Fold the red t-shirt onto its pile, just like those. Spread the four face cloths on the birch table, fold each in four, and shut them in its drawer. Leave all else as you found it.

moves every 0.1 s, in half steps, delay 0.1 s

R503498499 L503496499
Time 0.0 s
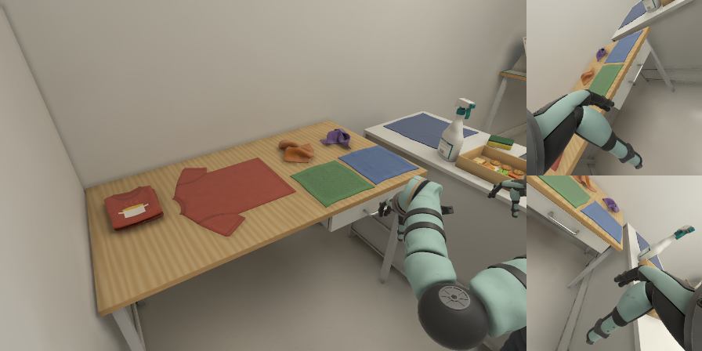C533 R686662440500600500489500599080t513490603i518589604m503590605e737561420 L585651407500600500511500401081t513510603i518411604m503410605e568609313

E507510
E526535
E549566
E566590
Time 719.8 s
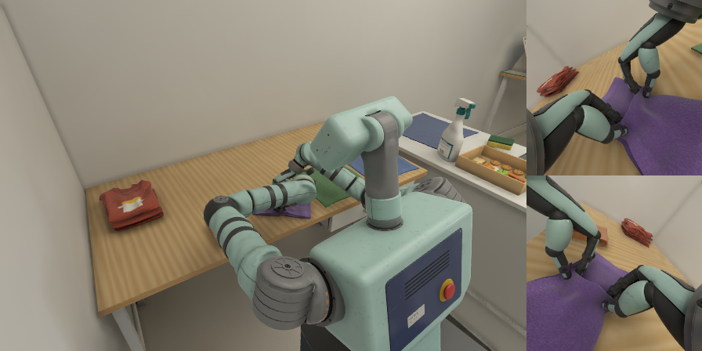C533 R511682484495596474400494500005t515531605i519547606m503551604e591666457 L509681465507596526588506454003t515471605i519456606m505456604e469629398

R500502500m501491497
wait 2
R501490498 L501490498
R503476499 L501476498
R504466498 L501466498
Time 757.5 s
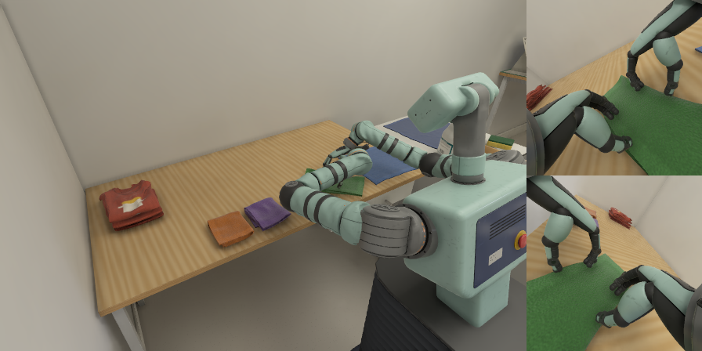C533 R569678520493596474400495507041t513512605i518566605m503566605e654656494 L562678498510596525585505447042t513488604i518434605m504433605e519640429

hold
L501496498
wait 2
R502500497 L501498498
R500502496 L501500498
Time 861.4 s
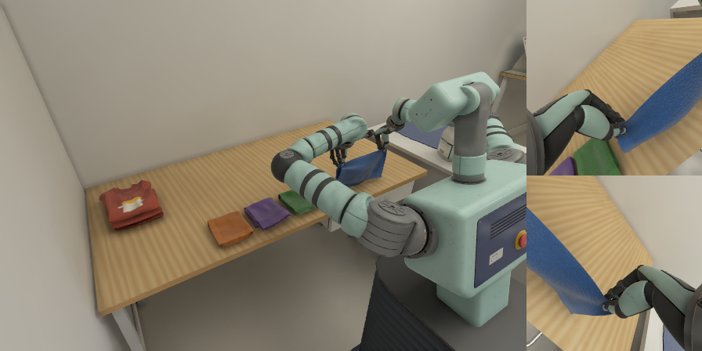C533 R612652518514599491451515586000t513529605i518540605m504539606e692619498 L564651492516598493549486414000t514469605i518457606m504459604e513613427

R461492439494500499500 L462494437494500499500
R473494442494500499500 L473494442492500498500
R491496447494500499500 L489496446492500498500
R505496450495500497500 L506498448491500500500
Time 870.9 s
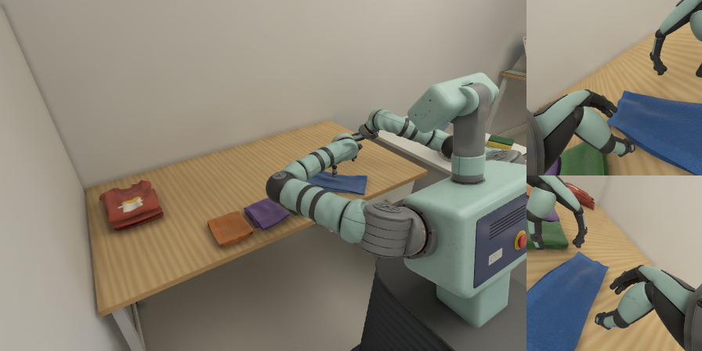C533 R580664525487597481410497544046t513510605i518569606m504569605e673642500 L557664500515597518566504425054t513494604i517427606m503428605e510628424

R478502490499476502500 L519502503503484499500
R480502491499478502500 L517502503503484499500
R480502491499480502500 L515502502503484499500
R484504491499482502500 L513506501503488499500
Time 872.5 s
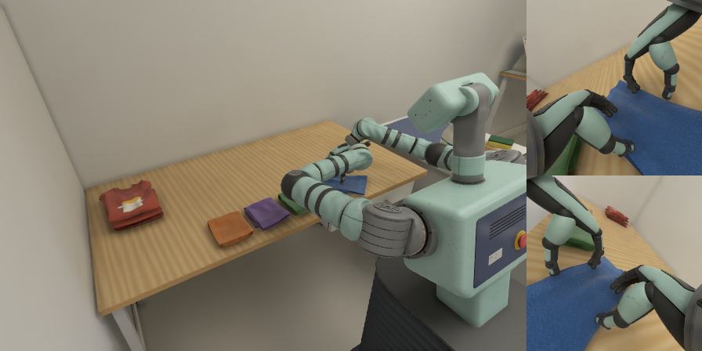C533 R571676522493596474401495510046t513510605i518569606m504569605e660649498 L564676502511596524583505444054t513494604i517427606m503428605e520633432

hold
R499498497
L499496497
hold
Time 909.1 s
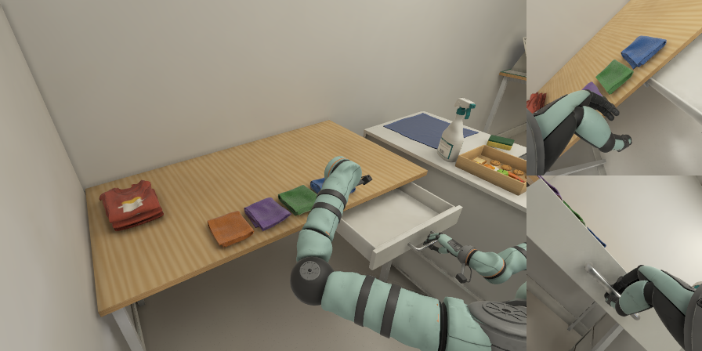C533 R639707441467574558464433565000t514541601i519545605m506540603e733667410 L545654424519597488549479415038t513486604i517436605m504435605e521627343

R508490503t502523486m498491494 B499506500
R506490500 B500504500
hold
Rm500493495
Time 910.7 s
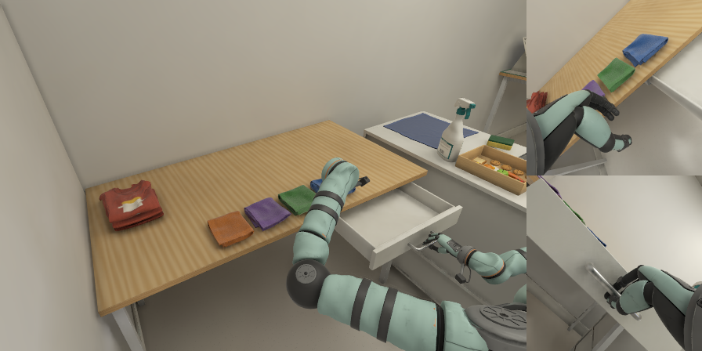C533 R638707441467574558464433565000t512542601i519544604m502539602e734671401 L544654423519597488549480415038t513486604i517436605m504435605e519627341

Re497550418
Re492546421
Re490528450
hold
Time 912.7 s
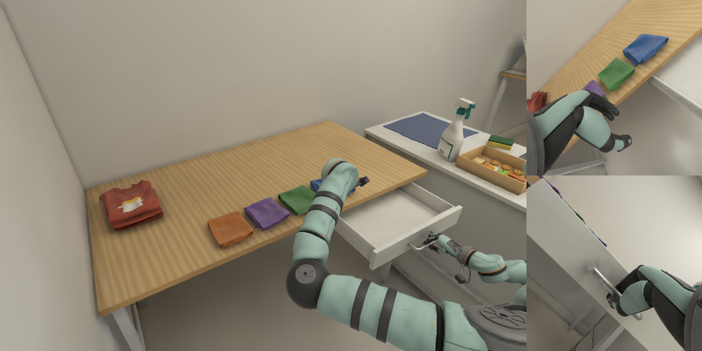C533 R638707441467574558464433565000t511543600i515546605m502539602e734683381 L544654423519597488549479415038t513486604i517436605m504435605e519627341

Rt504519486i502484492
Rt503518486i501485493
hold
Ri504482491m500495497
R505492491t503520488
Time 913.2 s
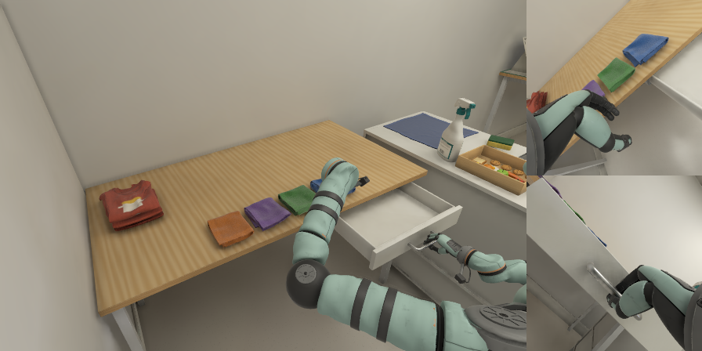C533 R638707441467574558464433565000t513541599i514546604m504539602e734683382 L544654423519597488549479415038t513486604i517436605m504435605e519627341

R507492488i503481491
R508492484
R511492481t504521488i503480490m501496498
R511492481
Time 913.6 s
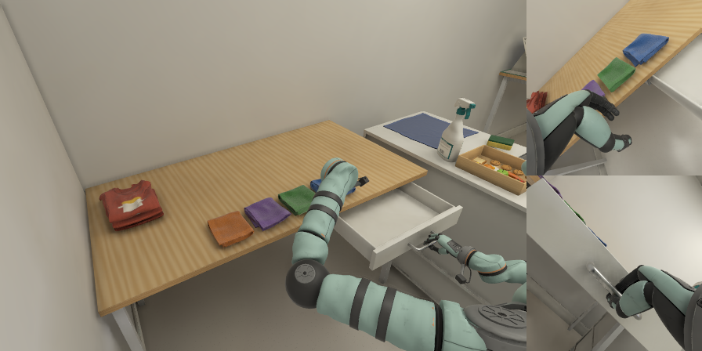C533 R639707440467574558464433565000t512542599i515546605m503539602e734682381 L543655423519597487549479415038t513486604i517436605m504435605e519627341

R509492480t504521488
R509492480i500479489
R509490480
R509490480t504522488i500478489
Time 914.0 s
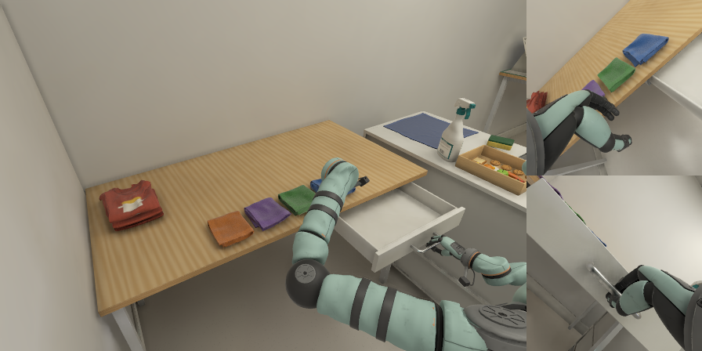C533 R640707438467574558464433565000t513543600i516547605m504540603e736682379 L544654423519597487549479415038t513486604i517436605m504435605e519627341

R508490479
R508490479t504522487
R509490480
R509490480
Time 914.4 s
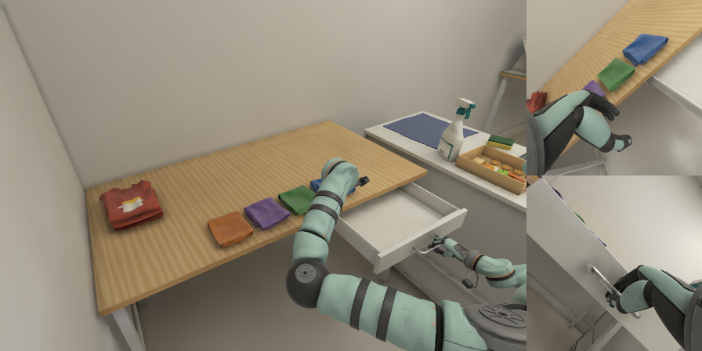C533 R641707436467575558464433565000t513543601i517547605m504541603e737682377 L544654423519597487549479415038t513486604i517436605m504435605e519627341

R508490479
R508490479
R509490480
R509490480
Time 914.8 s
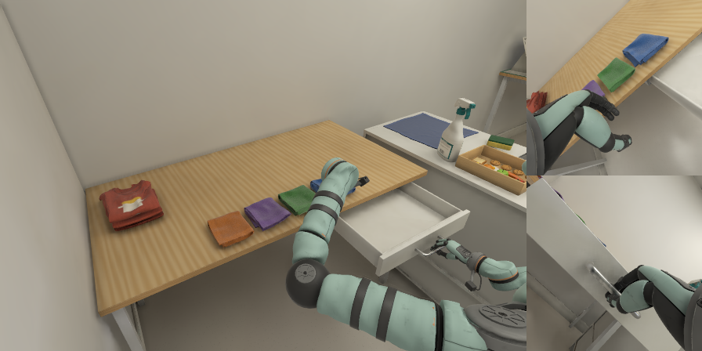C533 R643707434467575558464433565000t513543601i517547605m504541603e738681375 L544654423519597487549479415038t513486604i517436605m504435605e519627341

R508490479
R508490479
R510490478
R510490478
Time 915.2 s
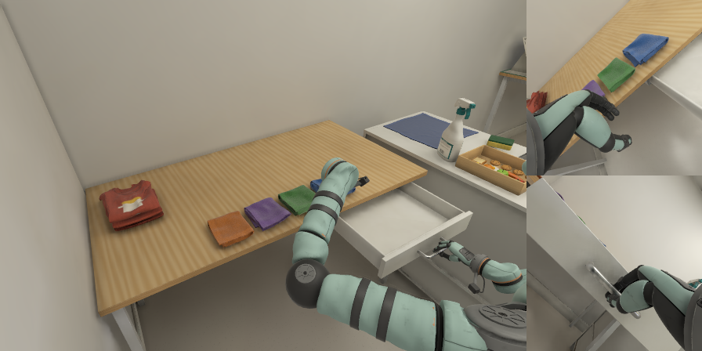C533 R644707432467575558464433565000t513543601i517547605m504541603e739681373 L544654423519597487549479415038t513486604i517436605m504435605e519627341

R508490479
R508490479
R509490480
R509488480
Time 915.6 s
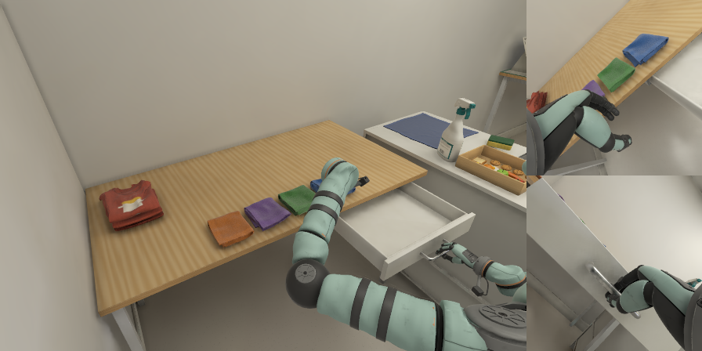C533 R645707429467575558464433565000t513543601i517547605m504541603e740680371 L544654423519597487549479415038t513486604i517436605m504435605e519627341

R509488480
R509490480
R508490479
R508488479
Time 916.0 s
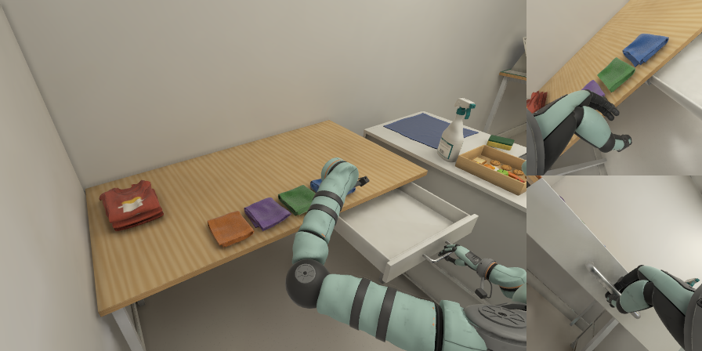C533 R646707427467575558464433565000t513543601i517547605m504541603e742679369 L544654423519597487549479415038t513486604i517436605m504435605e519627341

R509488480
R509488480
R507488481
hold
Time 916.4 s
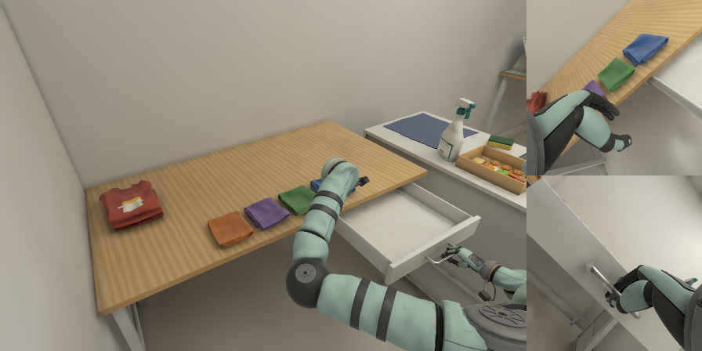C533 R648707425467575558464433565000t513543601i517547605m504540603e743679367 L544654423519597487549479415038t513486604i517436605m504435605e519627341

hold
hold
R501496496500500500500
hold
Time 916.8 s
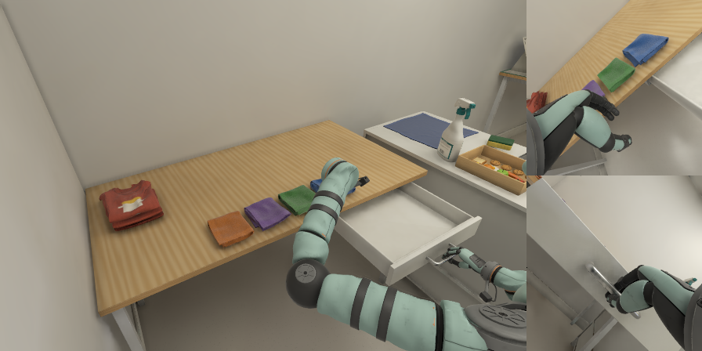C533 R648707425467575558464434565000t513543601i517547605m504540603e743679367 L544654423519597487549479415038t513486604i517436605m504435605e519627341

hold
Rm501494496
hold
R501498498
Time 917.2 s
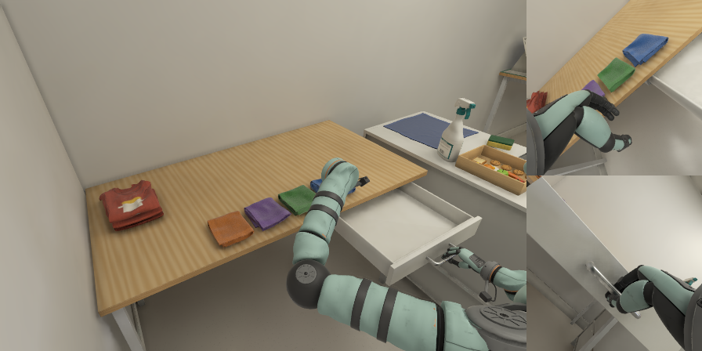C533 R648708425468575558464434565000t514544601i517547605m505540603e743679367 L544654423519597488549479415038t513486604i517436605m504435605e519627341

Rt503521486
Rm498494497
Rt502520485i499478489m498495497
R501496498t502519485i499479489
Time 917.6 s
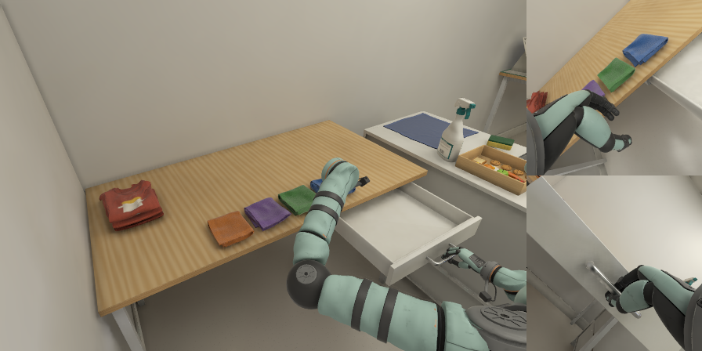C533 R648708425467575558464434565000t514544600i518547605m504540603e743679367 L544654423519597488549480415038t513486604i517436605m504435605e519627341

hold
R503496499t503518486i500480490
Rt503517486i500482491
R503494497t502511490i501488495m500497499
R503490491t499500496i502500501m499500500
R505486487502500501500t498495498i501506503m499502501
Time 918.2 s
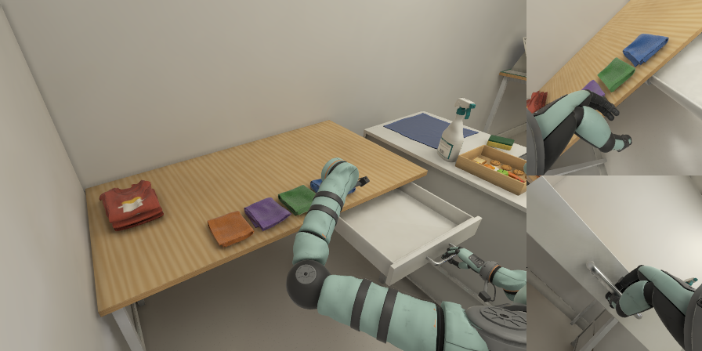C533 R648708425468575558464434565000t513542598i519545605m503538602e743679367 L544654423519597488549479415038t513486604i517436605m504435605e519627341

R505486487t498495499
Rt498496500i499503501m500502500
R503492492t500499500i500501499m501501499
Rt500495502i499503498m501507499
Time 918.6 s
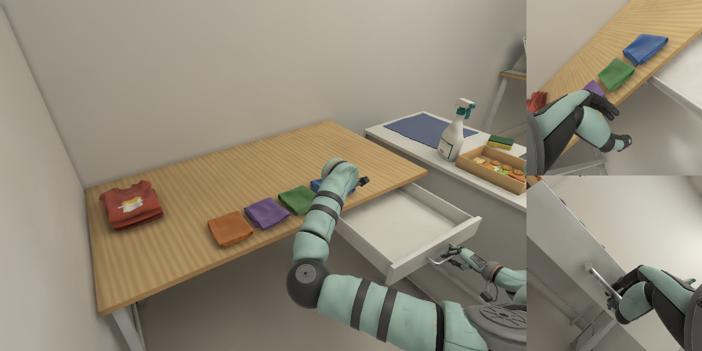C533 R648707424467574558464433565000t511536598i519553608m502543604e743679366 L544654423519597488549480415038t513486604i517436605m504435605e519627341

Rt501484505i499513498m501514500
Rt502478506i499512499m501515500
Rt501484504i500508500m502518500
Rm501509501
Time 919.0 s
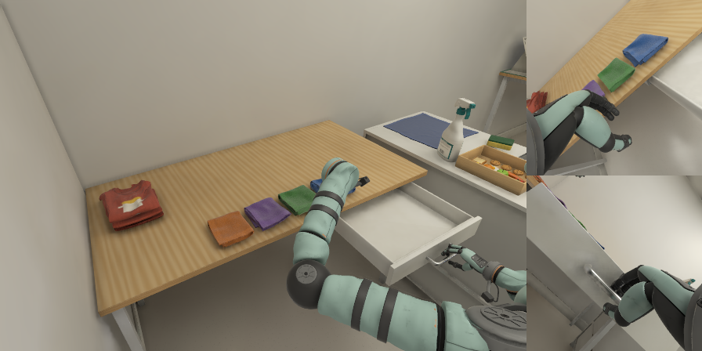C533 R648706424467574558464433565023t512523602i518562606m503556604e743678366 L544654423519597488549480415038t513486604i517436605m504435605e519627341

Ri500499500m500503501
Rm500498501
hold
R501496498t500501501i500499499
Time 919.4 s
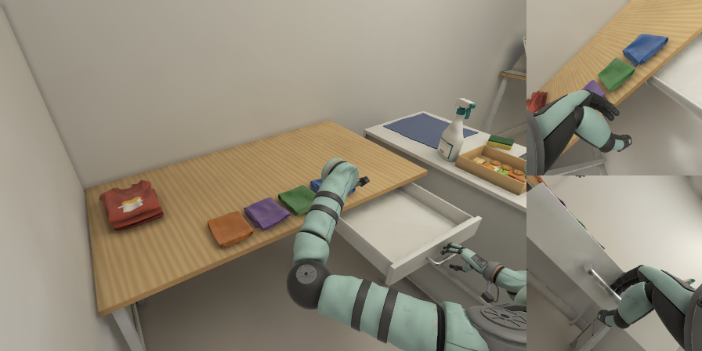C533 R648706424467574559464433565035t512515604i518563606m504563605e743678366 L544654423519597488549480415038t513486604i517436605m504435605e519627342

Rm500499500
R501496498
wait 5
R505480491
R511466483
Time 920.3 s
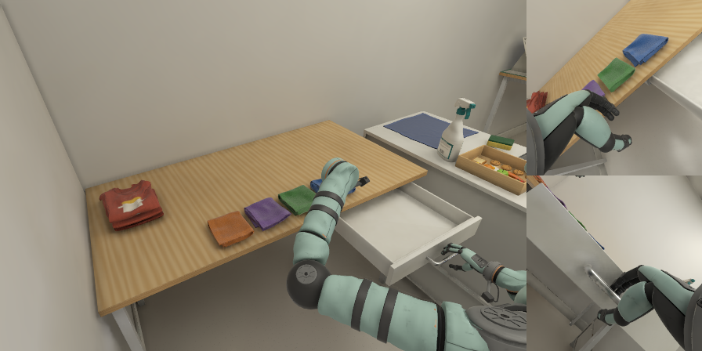C533 R648705423467574559464433565034t512516605i518562605m504563605e743678366 L544654423519597488549480415038t513486604i517436605m504435605e519627341

R509464482
R505468487
R501476492501504503500
R496482494503510503500e482518491
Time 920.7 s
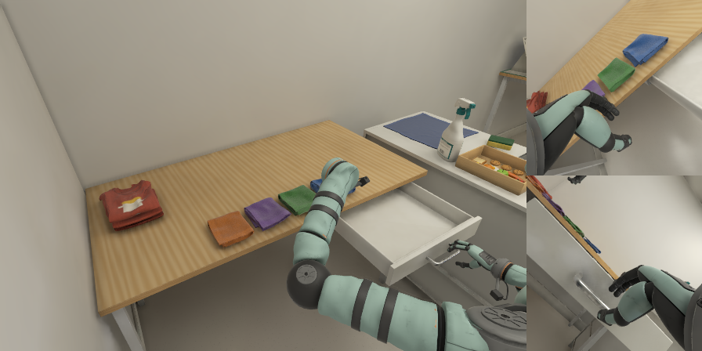C533 R650699420467574559464433565034t512516605i518562605m504563605e746676364 L544654423519597488549480415038t513486604i517436605m504435605e519627341

R488486493504518501500
R482488491506524502500
R479488488508530503500
R477486487506532502500
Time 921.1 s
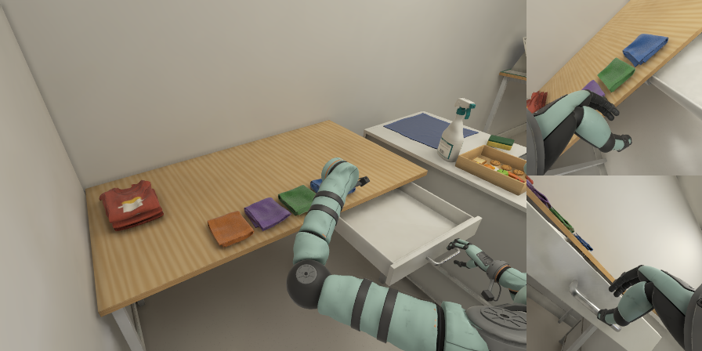C533 R647696419476572566476430567034t512516605i518562605m504563605e738683358 L544654423519597488549479415038t513486604i517436605m504435605e519627342

R474478490504532501500
R472470496502532501500
R468456505502532501500e391536484
R463444519500528500500
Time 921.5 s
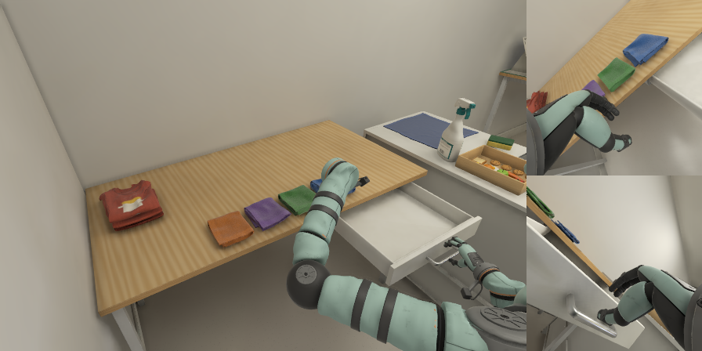C533 R641691418493570571494428569034t512516605i518562605m504563605e719693347 L544654423519597488549480415038t513486604i517436605m504435605e519627342

R464448529496512499500
R467458539492496499500e438514548
R469464550485486501500e456510580
R466468558477480500500e457504595
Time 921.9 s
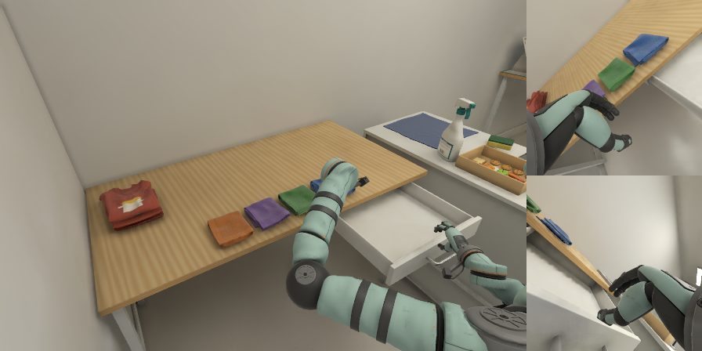C533 R633681426498573568497432573034t512516605i518562605m504563605e698698352 L543654423519597488549480415038t513486604i517436605m504435605e519627342

R465468560474476497500e454498598
R469468557472474496500e452492595
R473468552474478497500e450486586
R477468547476482496500e450480573
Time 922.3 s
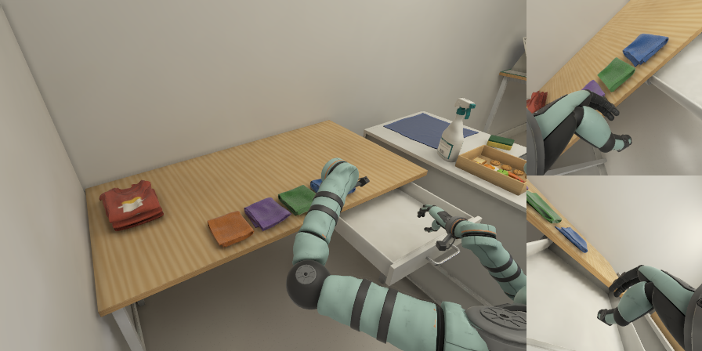C533 R625675439489586550482449584034t512516605i518562605m504563605e688698373 L543654423519597488549480415038t513486604i517436605m504435605e519627341

R480470542477482494500e450476567
R484472539479484494500e453472564
R486474539479486494500e457470561
R488474538479486492500e460466558
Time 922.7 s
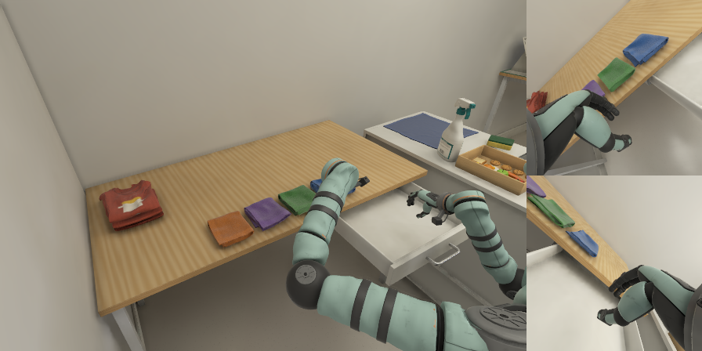C533 R621669448488594533469465588034t512516605i518562605m504563605e677693388 L544654423519597488549480415038t513486604i517436605m504435605e519627341

R490474533479488492500e465464555
R493476531481490493500e470462553
R493478530482490491500e476462549
R497480526482490491500e481462546
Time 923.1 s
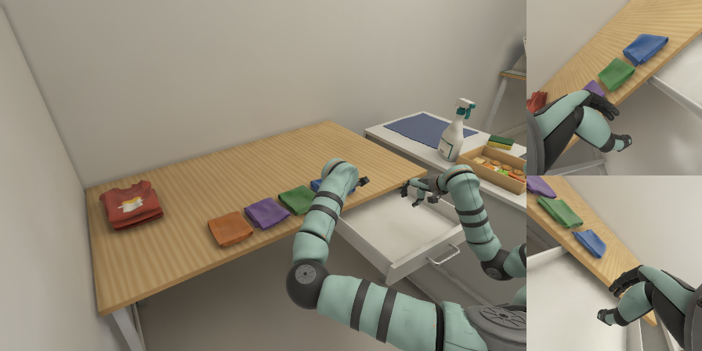C533 R618665455492598516459482589034t512516605i518562605m504563605e668685399 L543654423519597488549480415038t513486604i517436605m504435605e519627341

R498480523484492492500e487464542
R499482519486492493500e491468537
R500484517488494493500e491470531
R501486515489496494500e491476524
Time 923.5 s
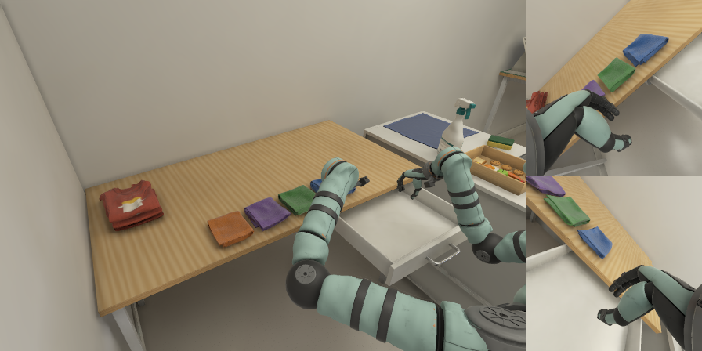C533 R618662460498600504452496588034t512516605i518562605m504563605e664677408 L543654423519597488549480415038t513486604i517436605m504435605e519627341

R502490507
hold
hold
hold
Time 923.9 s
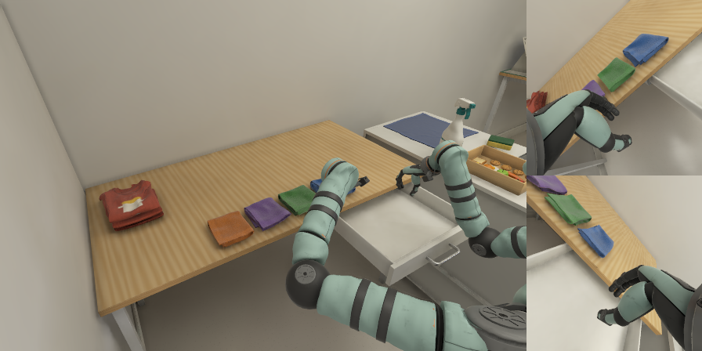C533 R618661462500600500451500587034t512516605i518562605m504563605e662674411 L543654423519597488549480415038t513486604i517436605m504435605e519627341

hold
R503496497
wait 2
Re510496508
R501494498e540490530
